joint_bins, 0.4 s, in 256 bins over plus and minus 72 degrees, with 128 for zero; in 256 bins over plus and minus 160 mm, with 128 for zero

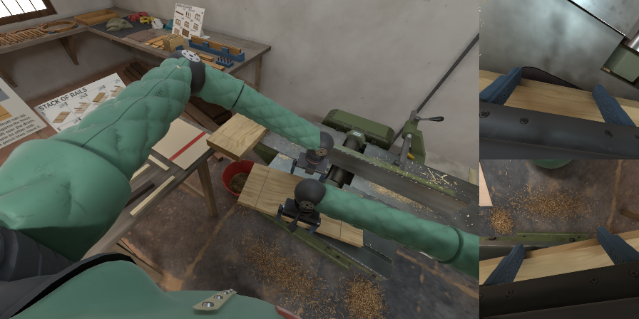R joints 46 43 -81 129 53 -93 88, 479 -92 868, -3 0 -100, 10 99 0, 110. L joints 87 11 -117 93 82 -62 -101, 707 -117 872, 3 0 -100, -10 -99 -1, 110. Torso joints 822. Base. Head 16 49. Camera 142 21 1577, 63 18 -76, 27 -96 0

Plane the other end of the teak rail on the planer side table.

132 151 122 135 130 142 80 254 126 126 130 131 125 127 172 255 130 128 128 128 128 128
